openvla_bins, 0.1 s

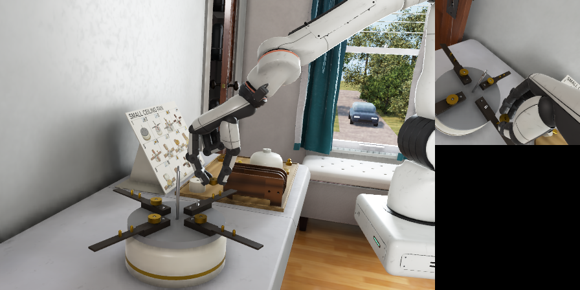R -10 71 879, -1 97 24, -96 -8 27, 14, tips 20 47 177, 33 82 177, 8 83 177, -15 61 79, -31 59 72. Base. Camera 432, 5 -97 -23

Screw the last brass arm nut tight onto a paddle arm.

123 132 120 130 122 127 1 128 128 128 128 128 128 128 128 128 128 128 128 128 128 128 128 128 128
